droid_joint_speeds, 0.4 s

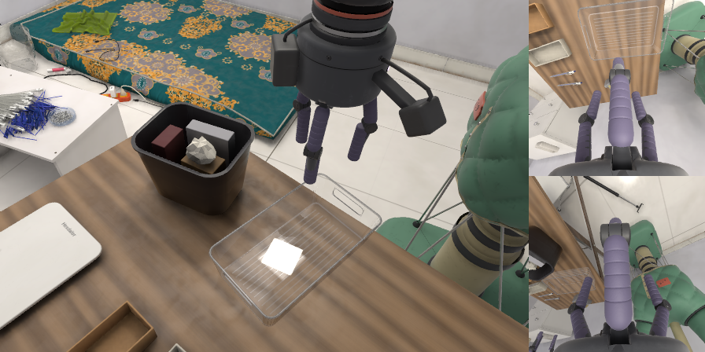R joints -23 35 14 76 -21 64 34, 563 11 300, 0 0 -100, 0 -100 0, 102. L joints 32 6 7 102 -21 56 -21, 394 479 308, -1 0 -100, 0 -100 0, 60. Torso joints 170. Camera 331 789 600, 27 -62 -74, -90 -43 4

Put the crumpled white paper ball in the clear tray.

[0.00, 0.00, 0.00, 0.00, 0.00, 0.00, 0.00, 0.00, -0.30, 0.46, 0.02, -0.42, -0.05, 0.05, 0.33, 0.41, 0.000]
